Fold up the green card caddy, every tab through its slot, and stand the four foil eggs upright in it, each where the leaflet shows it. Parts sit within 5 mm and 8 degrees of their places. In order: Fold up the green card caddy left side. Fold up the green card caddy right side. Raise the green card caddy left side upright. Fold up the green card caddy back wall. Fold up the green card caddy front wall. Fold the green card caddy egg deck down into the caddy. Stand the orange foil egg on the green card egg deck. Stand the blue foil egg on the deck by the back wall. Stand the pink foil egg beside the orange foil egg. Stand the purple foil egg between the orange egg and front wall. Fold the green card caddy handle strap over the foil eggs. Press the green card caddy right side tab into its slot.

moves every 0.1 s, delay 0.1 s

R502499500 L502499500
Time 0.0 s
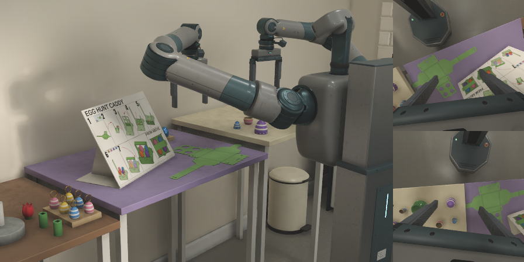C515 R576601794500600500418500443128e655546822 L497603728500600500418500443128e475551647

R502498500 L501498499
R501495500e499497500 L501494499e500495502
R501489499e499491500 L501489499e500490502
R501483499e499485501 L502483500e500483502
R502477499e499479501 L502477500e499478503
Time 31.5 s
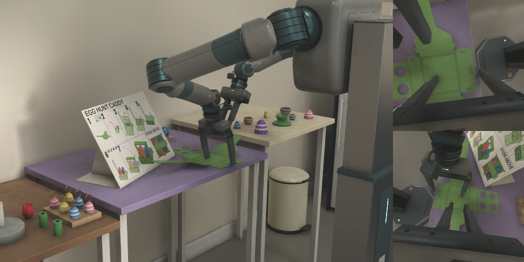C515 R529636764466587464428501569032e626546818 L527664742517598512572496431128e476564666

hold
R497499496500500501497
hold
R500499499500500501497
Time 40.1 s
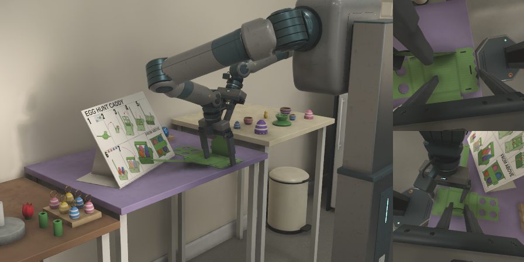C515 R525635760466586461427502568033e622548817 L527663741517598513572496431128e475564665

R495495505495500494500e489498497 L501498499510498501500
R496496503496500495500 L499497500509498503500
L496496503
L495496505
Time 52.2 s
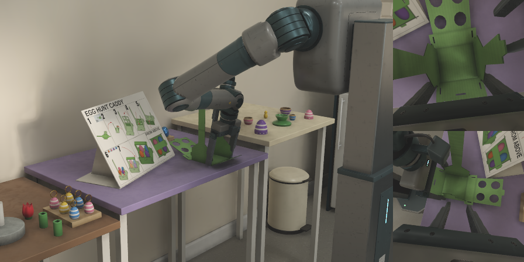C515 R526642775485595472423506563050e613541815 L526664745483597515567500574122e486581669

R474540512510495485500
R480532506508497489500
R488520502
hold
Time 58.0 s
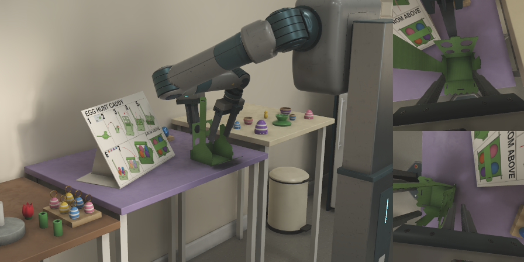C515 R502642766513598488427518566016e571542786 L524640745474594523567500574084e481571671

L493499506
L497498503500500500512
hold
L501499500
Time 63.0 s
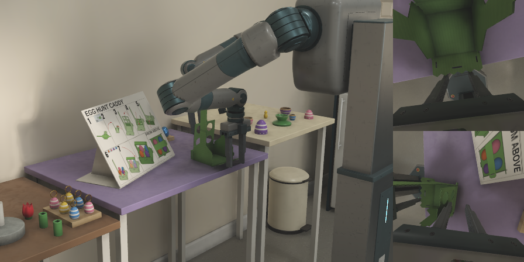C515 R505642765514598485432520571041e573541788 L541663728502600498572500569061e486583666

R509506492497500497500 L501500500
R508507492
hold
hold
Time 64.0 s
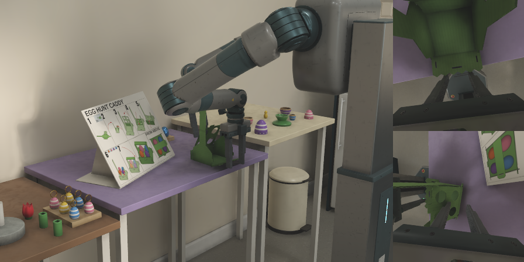C515 R508644762518597482433526570048e573543788 L541664728502600498572500569061e486583665

R507506493498499498512 L503501497
R509511491497499497500
R510516490496500497506
R512519488496500496500
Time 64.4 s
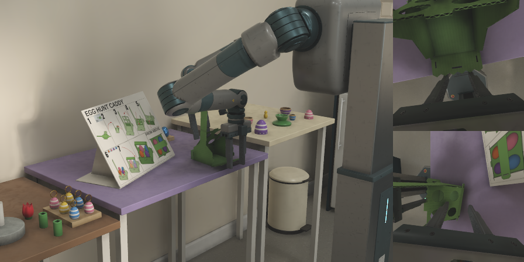C515 R510646760520596480433528569066e573545787 L542664727502600498572500569061e486584665

R514521486496500496500
R514521486496500496500
R513520487 L501499500
R510516491
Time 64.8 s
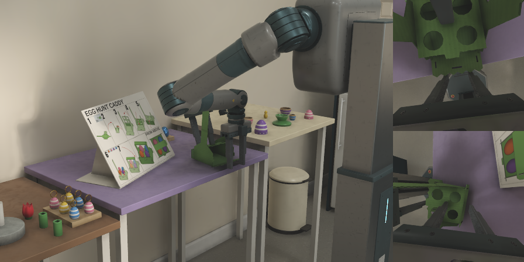C515 R513653756524594475435535567066e573551785 L542664727502600498572500569061e486584665

R507512495 L501498500
R504507498 L500494501
R502504499500500500500 L499489502
L496484505502500502500
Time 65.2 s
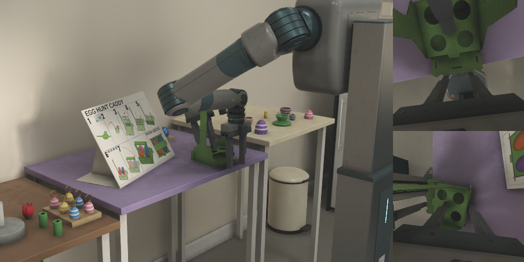C515 R515657755525593474435536567066e573554785 L542663727502600498572500569061e486584665

L494480507504500504500
L491479510506500505500
L488479513507500506500e493486505
L486482515506500506500
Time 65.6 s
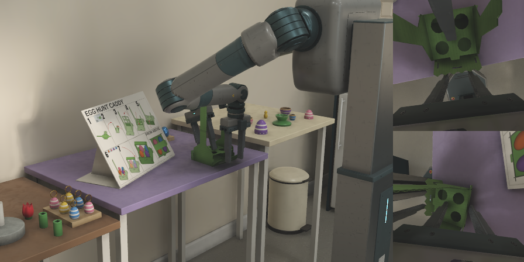C515 R515657755525593474435536567066e573555784 L540658730498600502572500569061e485581666

L485485515505500506500
L486489515504500505500
L488492513503500503500
L490495511503500503500
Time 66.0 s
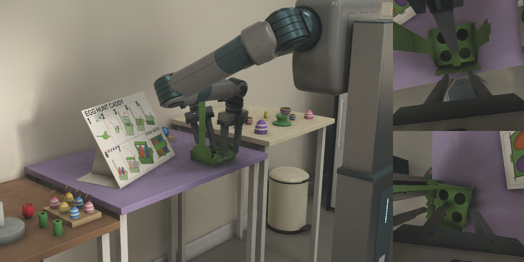C515 R515657755525593474435536567066e573555784 L535653734493599507572500569061e483577668

L493497508503500502500
L495498505
R501500500
L499499502
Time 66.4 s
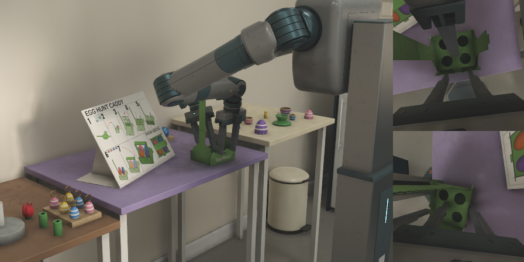C515 R515657755525593474435536567066e573555784 L533653737491599510572500569061e482576668

R502501499
R502501499 L500499501
hold
hold
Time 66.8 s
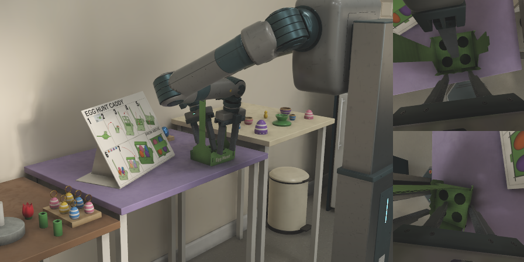C515 R515657755525593474435536567067e573555784 L532653737491599510572500569061e482576668

hold
L500499501
L499499501
R502499499 L498499502
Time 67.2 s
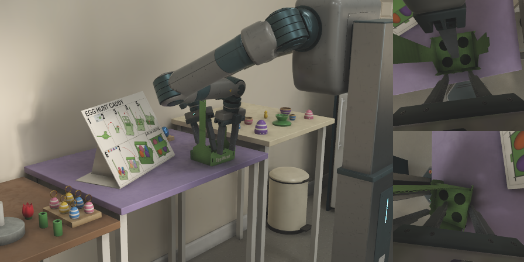C515 R515657755525593474435536567067e573555784 L532653737491599510572500569061e482576668

L498499502
L497499503
L497499504
hold
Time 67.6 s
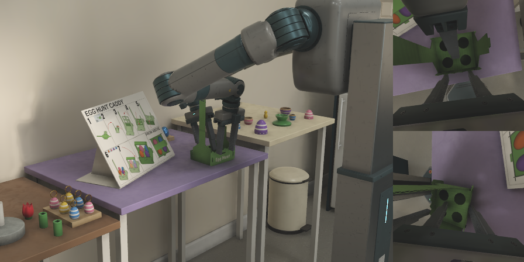C515 R515657755525593474435536567067e573555784 L531653738491599510572500569061e482576668

hold
hold
R500494500500500500505 L503490497499500500493
R499489501 L506479493498500499469
R499481501 L508460488496502496500
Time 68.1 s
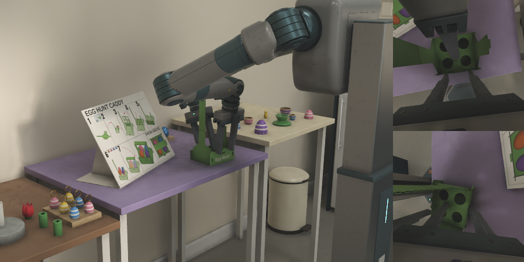C515 R515657755525593475435536567067e573555784 L531652738491599509572500569060e482576668

R499473502 L508446484494505494470
R501461503 L504437483493509494500e483462503
R501449507500500500482e504467515 L501436483493514495500e482457502
R503444516499501503500e512462523 L499441483494520496500
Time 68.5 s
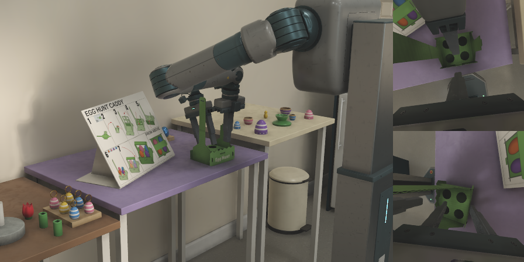C515 R514652755525593475435536567072e574550787 L533641735495600506574499568000e479569668

R503445526499503506500 L497447483496525498500
R505453539499505510500 L497452483498529499500
R506462550499506513500 L496456484499531500500
R506472559499507515500 L496458484499532500500
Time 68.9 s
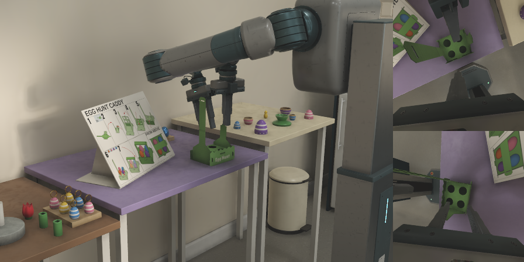C515 R515634762519595474435532569054e580538796 L532621729500600501588500547000e473556668

R506480565500507515500 L495459484499532500500
R507488568500508516500 L496460485499531500500
R506493569500508516500 L495462485499531500500
R507499570500507516500 L495466486499531500500
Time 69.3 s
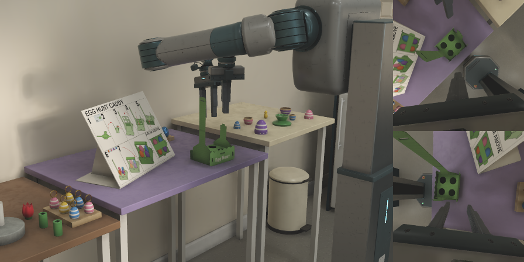C515 R516627782502596472436522573054e596533808 L530608725500600501599500514000e470546665

R506505569500507516500 L495471488500532500500
R506513567500507516500 L494477490500532500500
R506520564500508516500 L494483493500532500500
R506527559500508515500 L494486494499531500500
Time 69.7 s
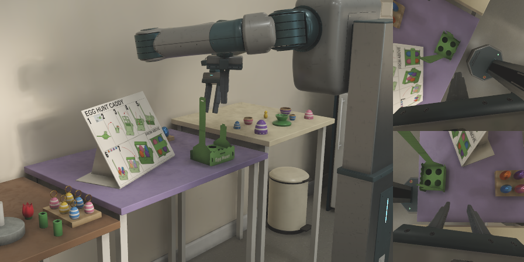C515 R518627801485595473438513578054e610537815 L529600721500600501599500484000e467539662

R506530554500507514500 L493487495500531500500
R505528543500505512500 L493488495500531500500
R504521531501504509500 L493488495500532500500
R502512517 L494489495500532500500e497489493
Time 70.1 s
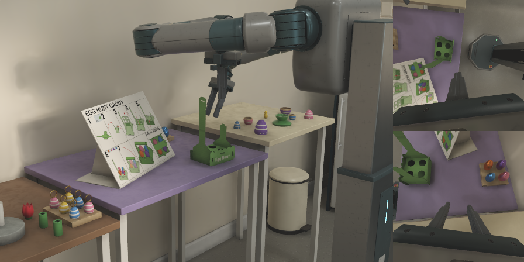C515 R520637821467591474444504583054e619546817 L526595720500600500586500449000e466536660

Re498503499 L494489495500530500500
L495490495500525500500
L496493496500519500500
L498495497500512500500
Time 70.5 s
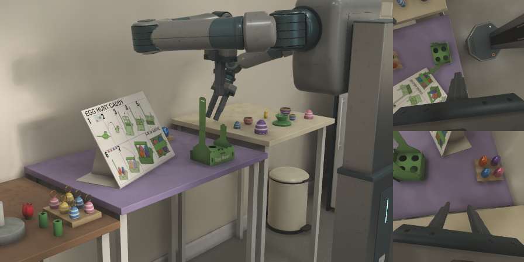C515 R520640826462589475445500584054e621549817 L524591718500600500564500424000e465532658

hold
R501499499
hold
hold
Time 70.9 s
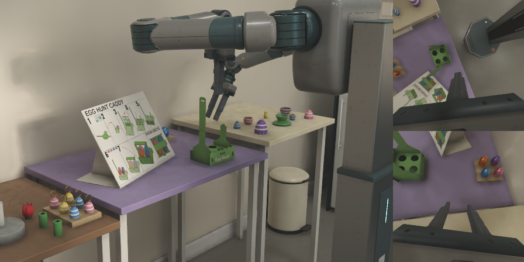C515 R520640826462589475446500584054e621548817 L523590718500600500556500417000e465532657

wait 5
B503501502
B510505508
L499500498 B521511516
L496501498500500500500 B532517524
